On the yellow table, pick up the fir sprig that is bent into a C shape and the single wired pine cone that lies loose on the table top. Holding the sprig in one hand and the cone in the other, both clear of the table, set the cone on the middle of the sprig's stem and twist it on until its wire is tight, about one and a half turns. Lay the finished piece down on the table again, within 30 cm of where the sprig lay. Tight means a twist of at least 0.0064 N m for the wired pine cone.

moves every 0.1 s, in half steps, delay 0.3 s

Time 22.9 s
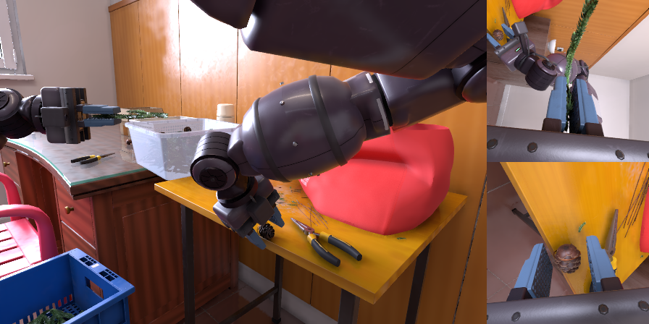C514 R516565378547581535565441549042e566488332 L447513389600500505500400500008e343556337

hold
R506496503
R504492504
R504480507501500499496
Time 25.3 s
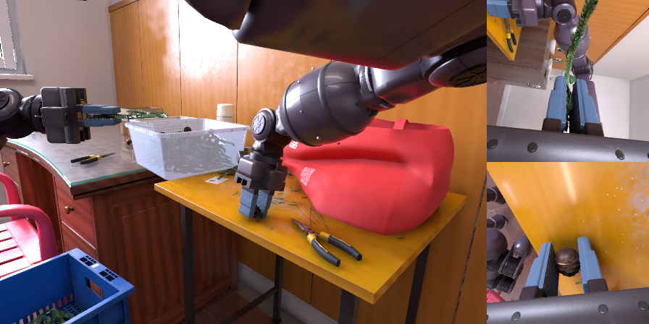C514 R510566397480597485577525558025e563485338 L447513389600500505500400500008e343556337

hold
R501502499
hold
hold
R501502499499500499510
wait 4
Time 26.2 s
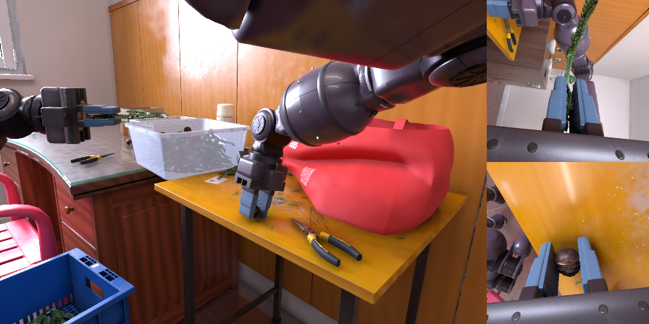C514 R510566397481597485577525558025e563485339 L447513389600500505500400500008e343556337

hold
R501504501504500496500
R503504503511500488500
R503502503515500481500
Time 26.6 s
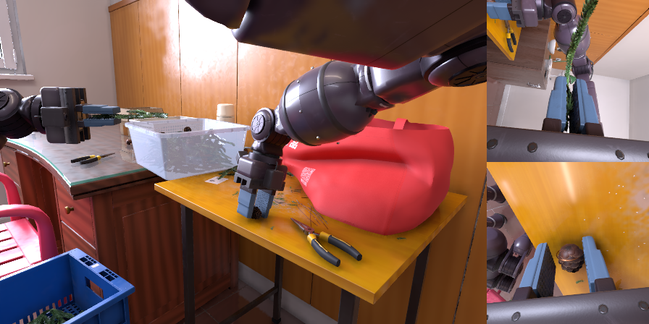C514 R509566396481597485578525558034e563484339 L447513388600500505500400500008e343556337

R501502504518500478500
R497502506517498480500
R496502504512498484500
R496502504508500489500
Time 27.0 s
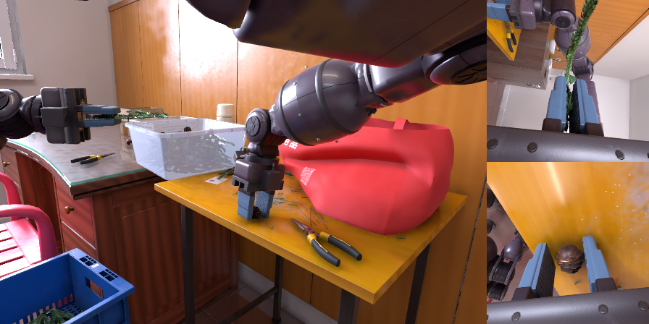C514 R510566397492599493579511560035e563484339 L447513389600500505500400500008e343556337

hold
hold
hold
R503500500
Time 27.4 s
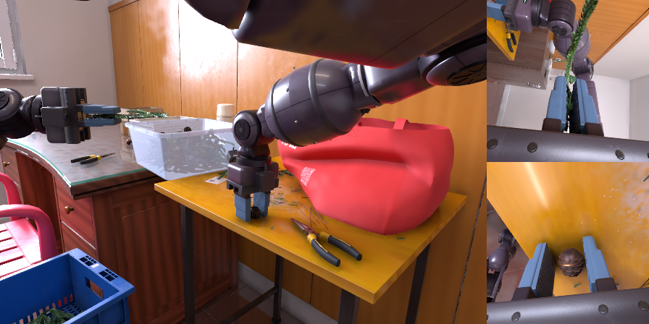C514 R509567398500600500580500560035e563484340 L447513389600500505500400500008e343556337

R506500500
hold
hold
hold
R500500500500500500487
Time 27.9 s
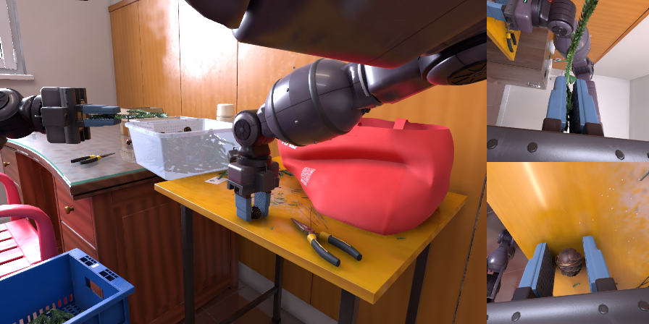C514 R510567398500600500580500560035e563484339 L447513389600500505500400500008e343556337

hold
hold
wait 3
R500488500
R499466499
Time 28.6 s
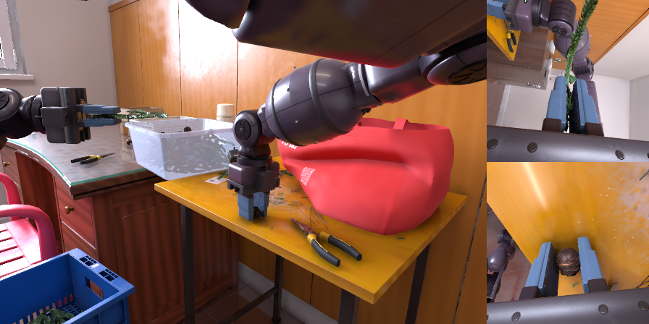C514 R510567398500600500580500561025e563484339 L447513389600500505500400500008e343556337

R493436499500480500500
R484412496500448500500
R477402495500416500500
R476404493500396500500
R476410493499386499500e499456501
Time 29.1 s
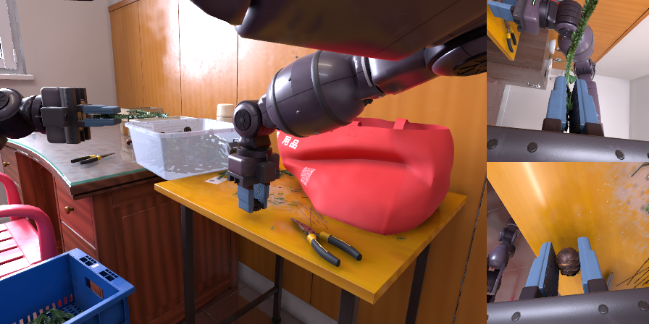C514 R509558397500600500574500568025e564478338 L447513388600500505500400500008e343556337

R474416495500384497500e497460506
R474420495501384499500
R476428493500384500500
R473428496500384500500
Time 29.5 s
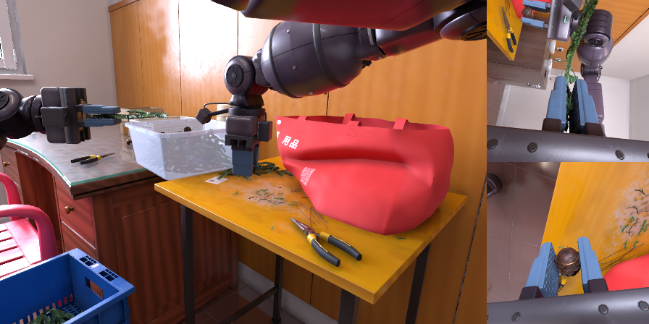C514 R504538396500600500510500600025e564469338 L447513389600500505500400500008e343555337

R466432492501382499500
R459438491501382499500e486484520
R453444491499384499500e486488526
R445450488499384499500e481494534
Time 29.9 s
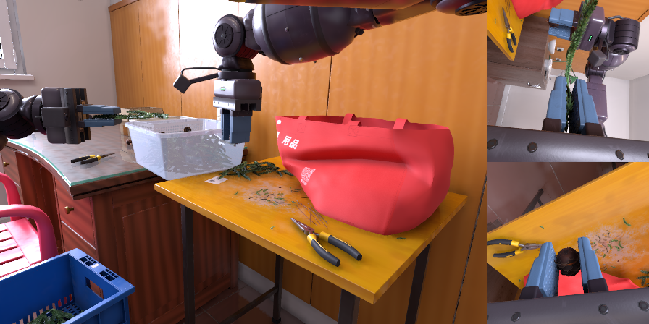C514 R499523395500600500434500575025e564465339 L447513388600500505500400500008e343556338

R436458488500384500500
R429466487500382500500
R421474484501384499500
R413484483501386499500e452516564
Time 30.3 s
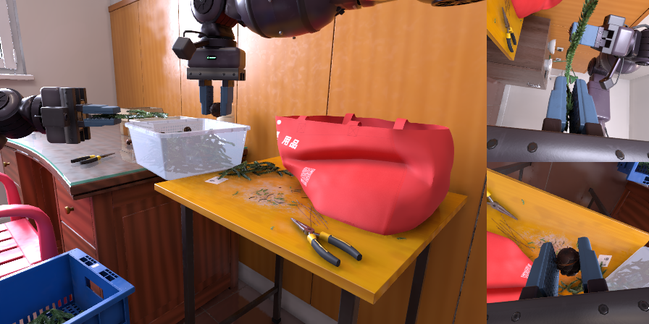C514 R490513394500600500401500513025e561464344 L447513388600500505500400500008e343556337

R406492482500392500500e442516569
R412498482500412500500
R428500486500442500500
R453500491500472500500
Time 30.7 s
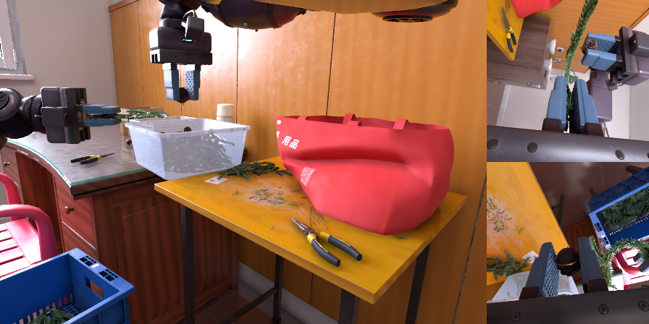C514 R472507390500600500429500429025e550467359 L447513389600500505500400500008e343556337

R479500496500490500500
hold
R500500500
hold
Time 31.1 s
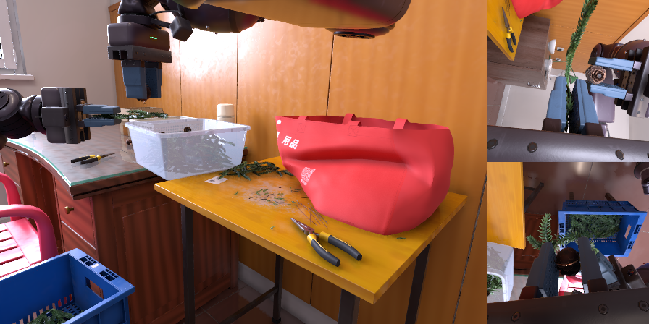C514 R459507388500600500459500409025e542470367 L447513389600500505500400500008e343556337

R499508501500498500500
R500518500500492500500
R500526500500490500500
R500526500500492500500
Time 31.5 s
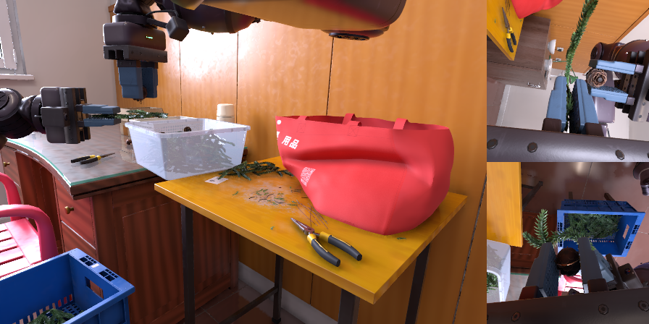C514 R458507388500600500460500408025e542470367 L447513389600500505500400500008e343556337

R500522500
R500516500
hold
R500504500
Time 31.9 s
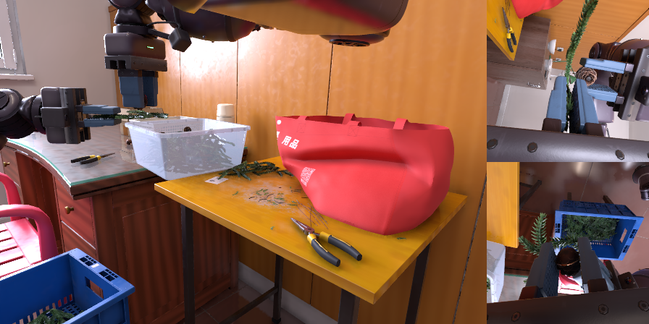C514 R458512388500600500465500406025e542473367 L447513389600500505500400500008e343556337

hold
hold
R500500500
R501498501
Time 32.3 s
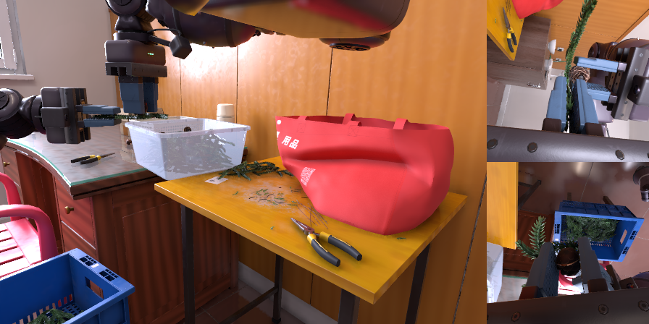C514 R458513388500600500465500406025e542473367 L447513389600500505500400500008e343556337

R503496503
R506498503
R506500503
R506500503500504500500
R504500501500526500500
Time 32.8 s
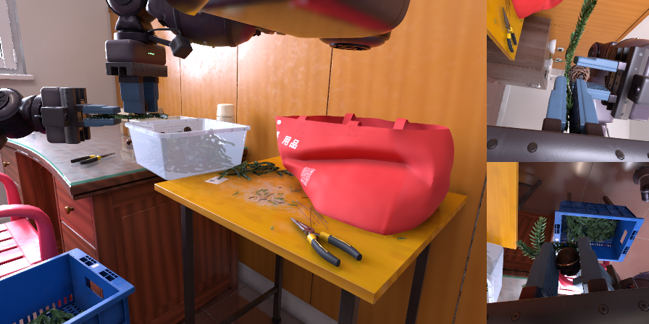C514 R459513388500600500465500406025e542473366 L447513389600500505500400500008e343556337

R503500500499552501500
R500500500499584501500e501496499
R499500501500604500500
R499500499500616500500
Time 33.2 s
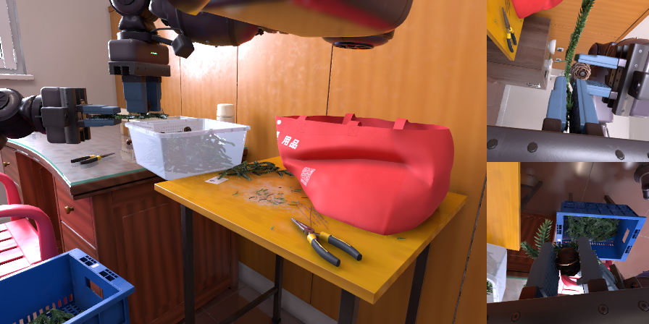C514 R460513388500600500459500409025e543473366 L447513389600500505500400500008e343556337

R499500499500618500500
R500500500500618503500e501496499
R499498501500618503500
R500498500499618501500
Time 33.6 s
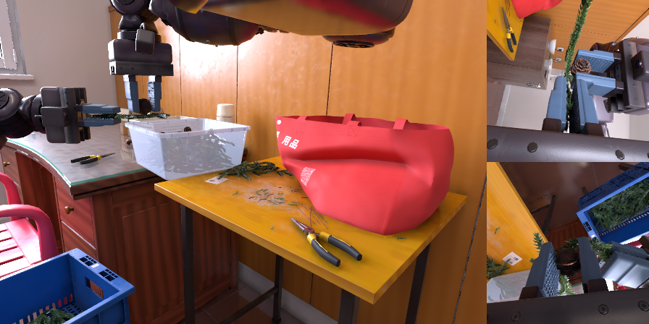C514 R460513388500600500407500464025e543473366 L447513388600500505500400500008e343556337

R500500500499618501500
R500500500500618500500
R500500500500618500500e500494500
R500498500499618501500
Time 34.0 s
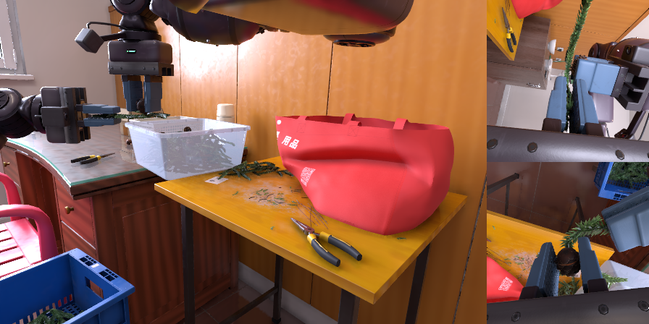C514 R459512388500600500411500545025e543472366 L447513388600500505500400500008e343556337

R500500500499618501500
R500500500500618500500
R500500500500618500500
R499500499500618500500e503494500
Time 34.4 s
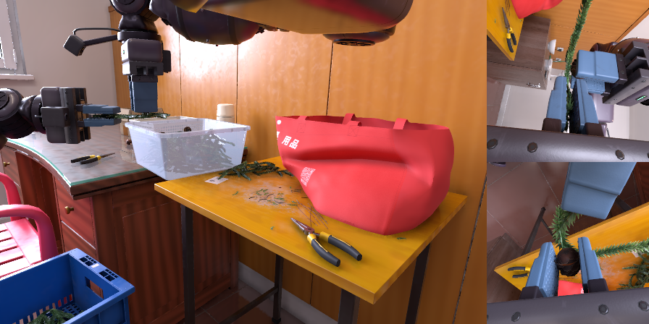C514 R460512388500600500473500596025e543472366 L447513388600500505500400500008e343556337

R500500500499620501500
R500500500499620501500
R500500500499618501500
R500498500500618500500
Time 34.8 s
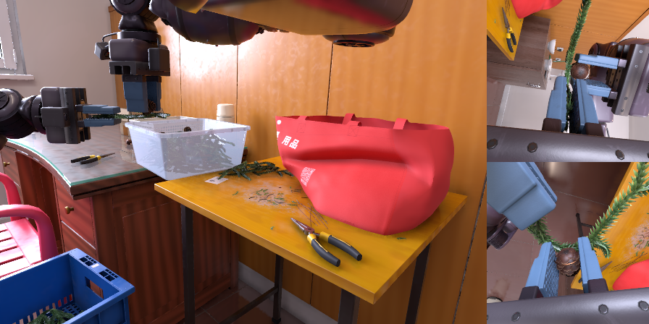C514 R460513388500600500553500585025e543471366 L447513388600500505500400500008e343556337

R500498500500618500500e500494500
R500500500499618501500
R500498500500618503500
R500498500501618501500
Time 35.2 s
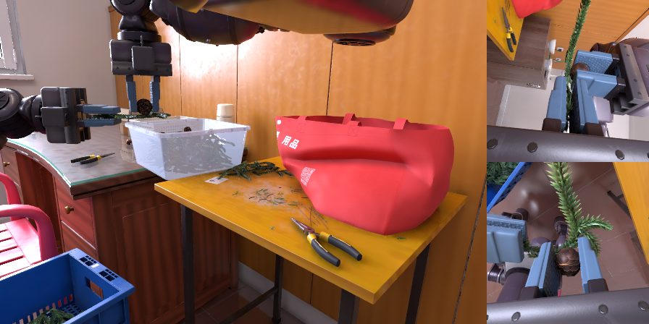C514 R459512388500600500598500518025e543471366 L447513388600500505500400500008e343556337

R500494500500618500500e500492500
R500494500499618501500
R500492500499616501500
R500496500499600501500
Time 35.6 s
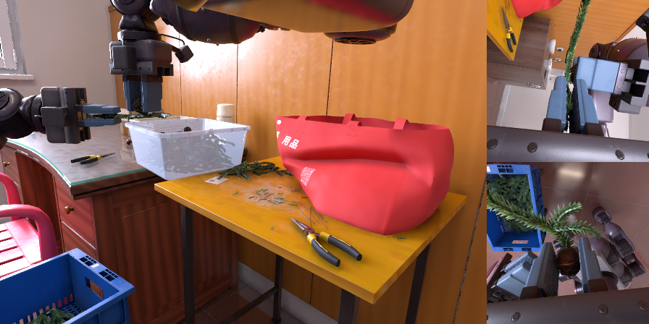C514 R460512388500600500585500448025e543471366 L447513389600500505500400500008e343556337

R500496500500576500500
R500496500500542500500
R500496500500516500500
hold
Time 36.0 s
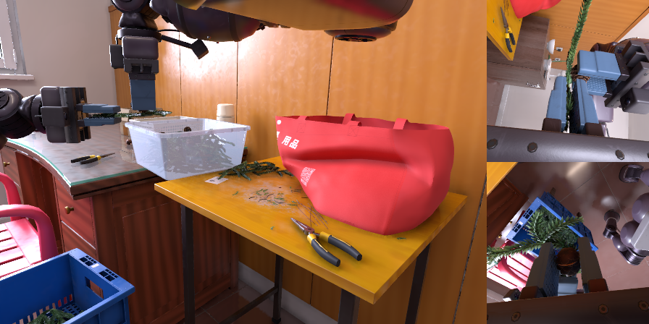C514 R460512388500600500517500401025e543470366 L447513389600499505499400500008e343556337

hold
R500498500500500500529
hold
hold
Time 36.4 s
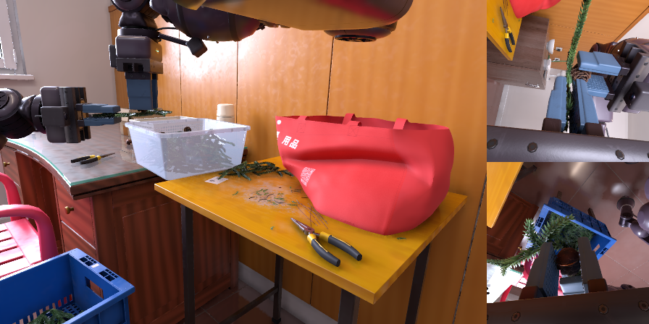C514 R460511388500600500505500400025e543470366 L447513389600499505499400500008e343556337

hold
hold
R500500500
R500500500500496500500
R500498500500474500500 L500500500500502500500
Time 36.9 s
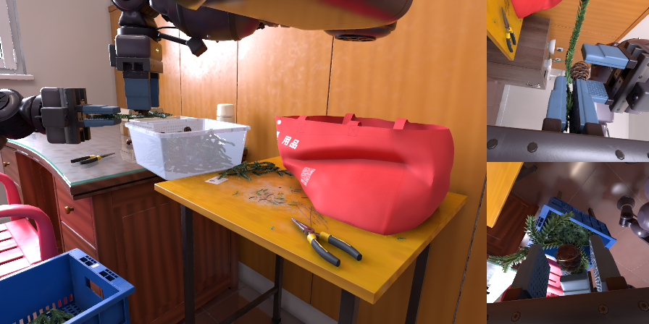C514 R460511388500600500505500400054e543470366 L447513389600500505500400500008e343556337

R500496500500446500500e500494500 L499500501500504500500
R500492500501416499500 L500500503500506500500
R500490500501396499500 L501500504500508500500
R500494500500386500500 L501500504500508500500
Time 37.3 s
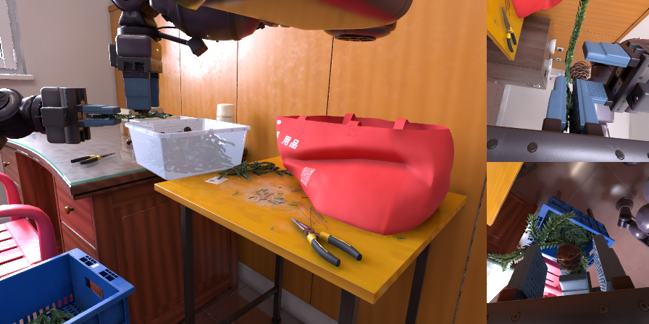C514 R460511388500600500516500401054e543470366 L447513388600500504500400500008e343555338

R500498500500382500500e500500500 L499500504500508500500
R500500500501382499500 L499500504500508500500
R500500500501382499500 L500500503500508500500
R500502500500382497500 L501500501500508500500
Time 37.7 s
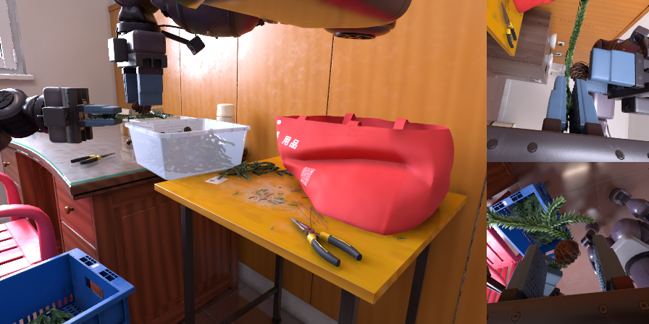C514 R459509388500600500571500429054e543470366 L447513389600500500500400500008e343555339

R500502500499382499500e500500500 L501500504500508500500
R500500500500382500500 L500498506500508500500
R500500500500382500500 L500498503500510500500
R500502500501382499500 L500500503500510500500
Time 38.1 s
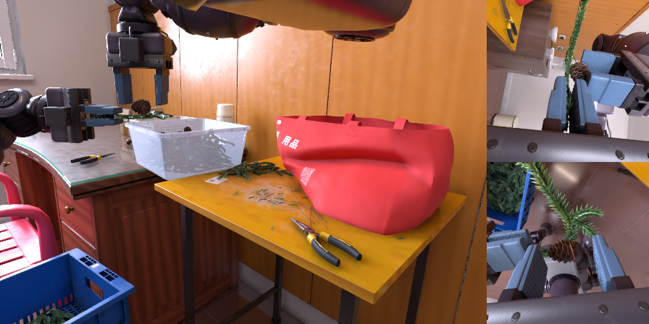C514 R460510388500600500599500515054e543471366 L447513390600500494500400500008e344553342

R499502501501382499500 L500502506500508500500
R500500500501382499500e500498500 L501500504500508500500
R501500499501382499500 L501498501500508500500
R500500500500382500500 L500500503500508500500
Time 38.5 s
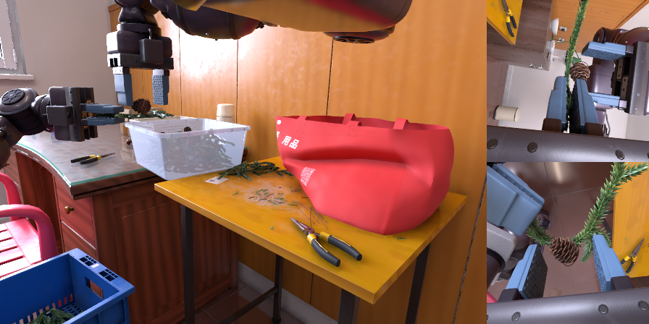C514 R459510389500600500556500583054e543472366 L447513391599500487500400500008e344552344

R500502500500382500500 L500502503500508500500
R500502500500382500500 L501500504500508500500
R500502500501382499500e500498500 L501500504500508500500
R500500500501382499500 L500500503500508500500
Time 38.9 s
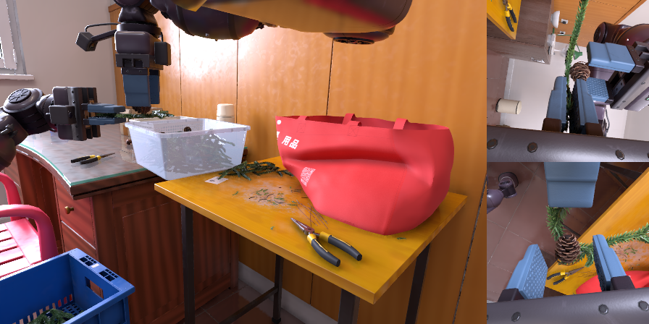C514 R459510388500600500476500597054e543472366 L448513391598500481500400500008e346551346

R500500500501382499500 L500500503500508500500
R500502500500382500500 L501500504500508500500
R500502500500382500500 L501500504500510500500
R500502500501382499500e500498500 L501500504500510500500
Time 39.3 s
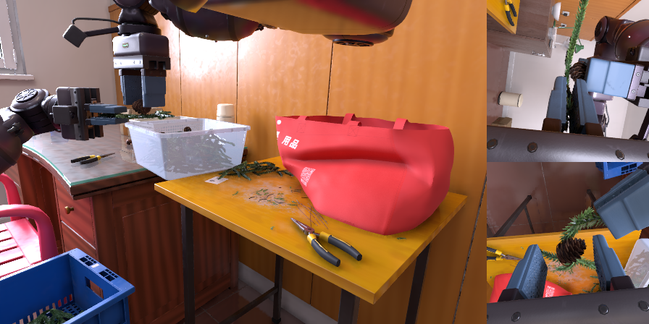C514 R460510388500600500412500548054e543472366 L448513392597500476500400500008e347550348

R500502500501382499500 L501498501500508500500
R500504500501382499500 L503500503500508500500
R500510500500386500500 L500502503500508500500
R500510500500402500500 L501500504500506500500
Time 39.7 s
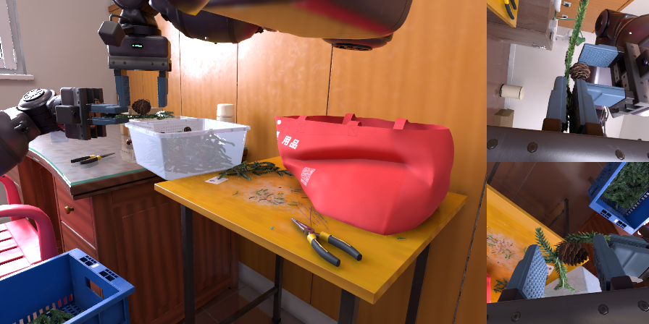C514 R460511388500600500405500467054e543473366 L448513393595500470500400500008e348548350

R500508500500426500500 L501500501500504500500
R500504500500458500500 L501498501500504500500
R500502500500484500500 L500500500
hold
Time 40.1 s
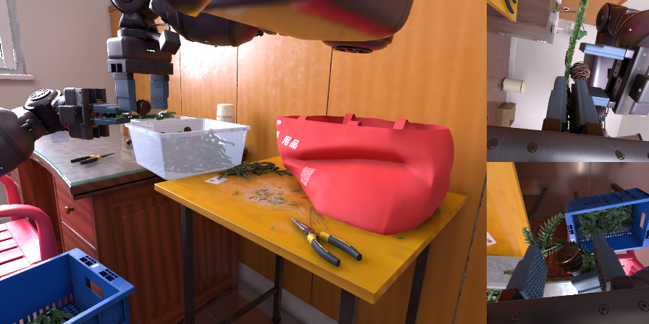C514 R460512388500600500446500416054e543474366 L448513393594500465500400500008e349548352

R500500500
R500500500500500500468
hold
hold
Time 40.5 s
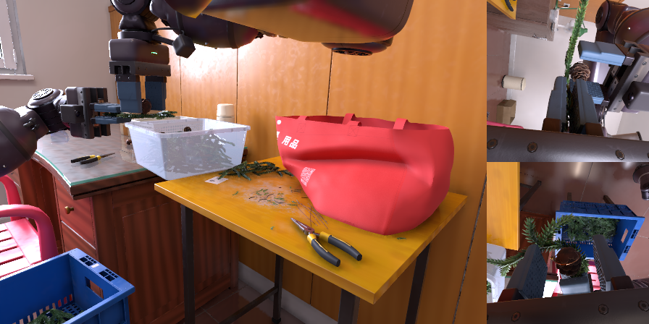C514 R459512388500600500463500407054e543475366 L448513393593500464500400500008e350547352

hold
hold
hold
R500500500500504500500
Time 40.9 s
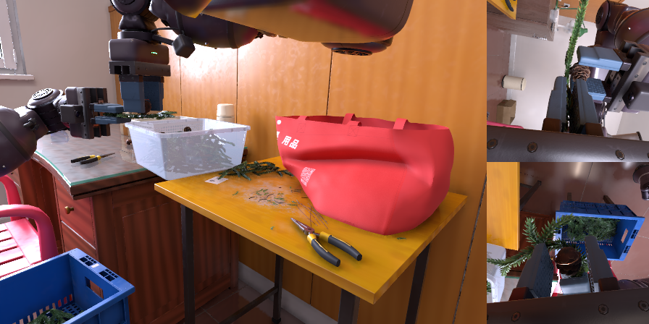C514 R459512388500600500464500407026e543475366 L448513393593500464500400500008e350547352

R500500500500526500500e500492500
R500500500500554500500
R500500500500582500500
R500500500500604500500
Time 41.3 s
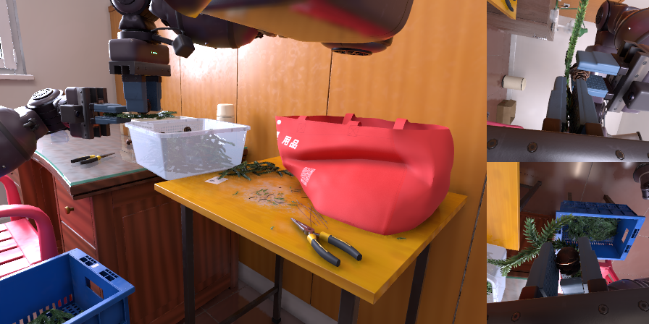C514 R459513388500600500457500410025e543474366 L448513393593500464500400500008e350547352

R500500500500614500500
R500500500499616501500
R500500500499616501500e501494499
R500500500499618501500
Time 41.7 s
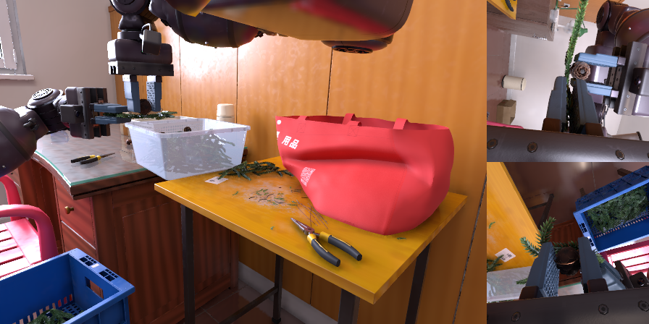C514 R460513388500600500415500447025e543474366 L448513393593500464500400500008e350547352

R500498500500618500500
R500500500500618500500
R500500500501616501500
R500500500501616501500
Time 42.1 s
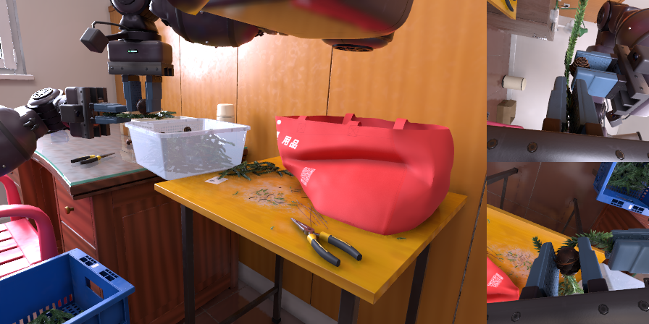C514 R460512388500600500407500536025e543474366 L448513393593500464500400500008e350547352

R500498500501618501500e501494501
R499500501499618501500
R499500501499616501500
R500498500499616501500
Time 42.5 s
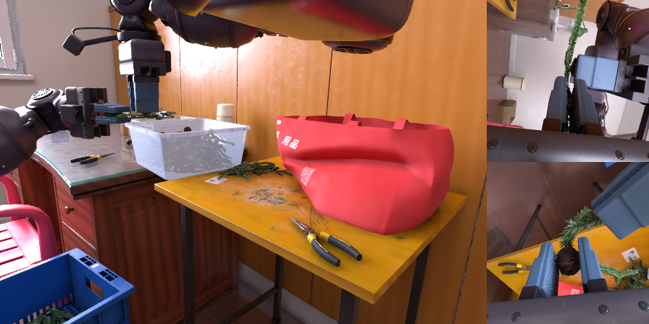C514 R460512388500600500463500593025e543474366 L448513393593500464500400500008e350547352

R500498497500618500500
R500500500500614500500e501494499
R499502501500596500500
R500498500501574501500
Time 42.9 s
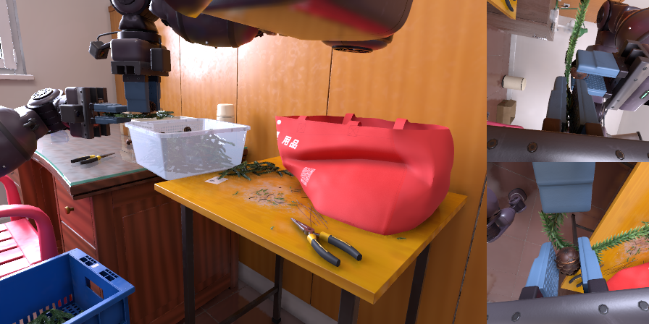C514 R460512388500600500543500590025e543474366 L448513393593500464500400500008e350547353

R500500500501542501500
R500500500500516500500
hold
R500500500500500500500
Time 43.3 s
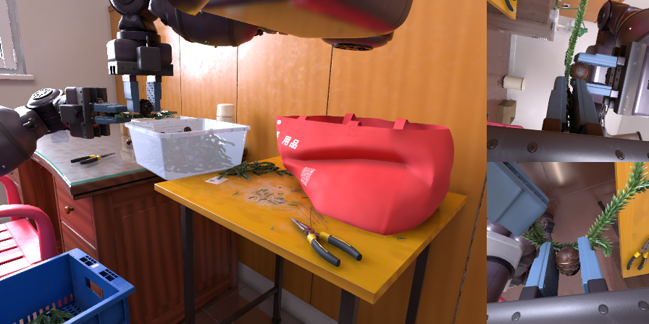C514 R460513388500600500583500556025e543473366 L448513393593500464500400500008e350547352

hold
R500500500500504500500
R500500500500524500500
R500500500500540500500
